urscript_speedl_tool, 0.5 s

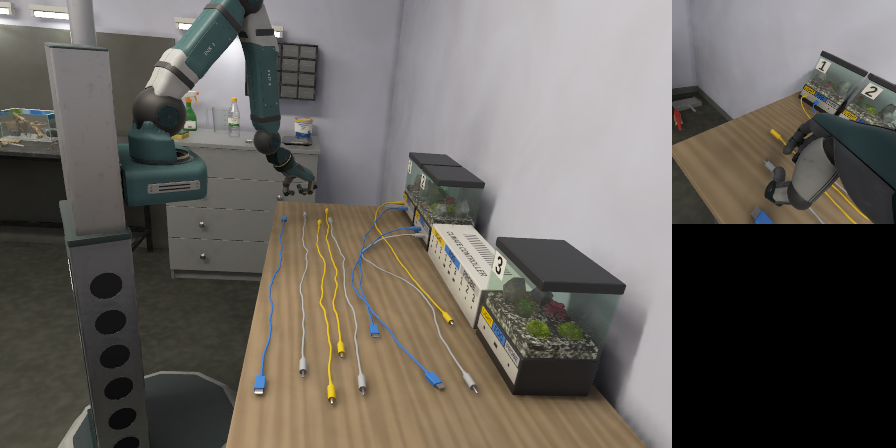R -87 419 1332, -9 95 31, 95 -1 31, 12, tips 18 27 106, 18 66 108, 7 43 74. Base. Camera 491, 3 35 94, 100 -8 0

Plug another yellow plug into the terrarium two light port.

speedl(in_tool([0.006, 0.135, 0.076, -0.44, 0.75, 0.48]), a=5)
rq_move(221)
set_thumb([0.000, 0.000, 0.000])
set_index([0.000, 0.000, 0.000])
set_middle([0.000, 0.000, 0.000])
set_base([0.000, 0.000, 0.000])
